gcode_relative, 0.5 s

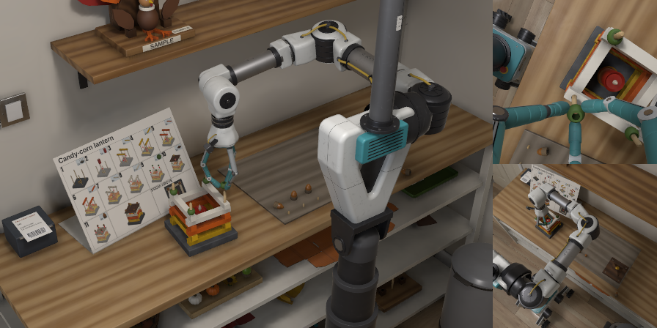R 411 154 198, 0 0 -100, 100 0 0, 17, tips 0 -14 199, 14 7 199, -13 8 199. Base. Camera -1100 1053 1482, 69 -45 -57, -54 -84 0

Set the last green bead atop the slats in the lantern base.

G91 G1 X-2.1 Y-1.5 Z-18.5 A0.0 B0.0 C0.0 S1.6
M100 (index) -0.7 1.2 -1.1
